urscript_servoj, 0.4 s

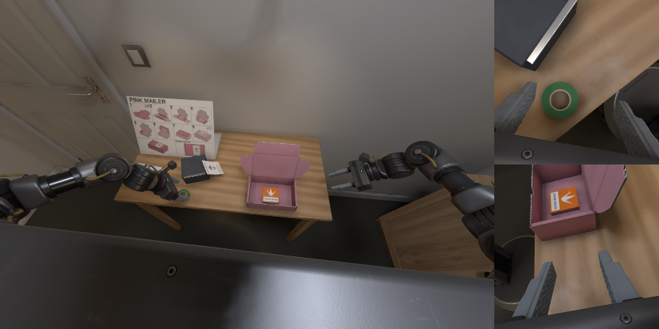R joints 42 50 -50 72 -74 22 8, 484 -313 924, -2 75 -66, 100 3 0, 50. L joints 32 62 -63 112 -48 -26 68, 405 326 868, 25 -28 -93, -75 -66 0, 89. Torso joints 876. Base. Head 6 57. Camera 119 8 1559, 54 6 -84, 10 -99 0
servoj([0.7299, 0.8708, -0.8743, 1.2621, -1.2888, 0.3771, 0.1324]) # right
rq_move(140) # right
servoj([0.5505, 1.0826, -1.1047, 1.9599, -0.8435, -0.4563, 1.1843]) # left
rq_move(49) # left
set_torso([0.876])
set_base([0.000, 0.000, 0.0000])
set_head([0.1034, 0.9948])

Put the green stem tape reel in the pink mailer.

servoj([0.7298, 0.8707, -0.8741, 1.2629, -1.2887, 0.3763, 0.1331]) # right
servoj([0.5143, 1.0961, -1.0958, 1.9092, -0.7818, -0.4467, 1.1823]) # left
set_base([0.000, 0.000, -0.0002])
set_head([0.1004, 0.9942])
